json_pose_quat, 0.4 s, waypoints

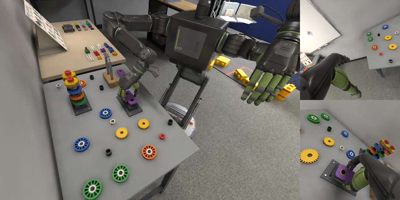R 497 -97 61, 1 0 -100, 92 -39 1, 39, tips 15 14 124, 24 68 126, 7 69 126, -10 41 57, -21 39 53. L 418 328 308, 0 0 -100, -100 0 0, 96, tips 15 12 123, 21 -106 124, 4 -106 125, -13 -107 122, -28 -104 102. Base. Camera 874 250 565, -60 -36 -71, -57 82 7
{"right": {"position": [0.497, -0.097, 0.061], "rotation": [0.002, 0.834, 0.552, 0.002], "gripper": 0.039, "thumb": [0.015, 0.014, 0.124], "index": [0.024, 0.068, 0.126], "middle": [0.007, 0.069, 0.126], "ring": [-0.010, 0.041, 0.057], "little": [-0.021, 0.039, 0.053]}, "left": {"position": [0.418, 0.328, 0.308], "rotation": [0.002, 0.707, -0.707, 0.000], "gripper": 0.096, "thumb": [0.015, 0.012, 0.123], "index": [0.021, -0.106, 0.124], "middle": [0.004, -0.106, 0.125], "ring": [-0.013, -0.107, 0.122], "little": [-0.028, -0.104, 0.102]}, "base": [0.000, 0.000, 0.000]}

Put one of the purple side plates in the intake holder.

{"right": {"position": [0.499, -0.097, 0.057], "rotation": [0.002, 0.835, 0.550, 0.000], "gripper": 0.025, "thumb": [0.015, 0.027, 0.123], "index": [0.023, 0.063, 0.124], "middle": [0.006, 0.062, 0.124], "ring": [-0.010, 0.041, 0.056], "little": [-0.020, 0.039, 0.054]}}
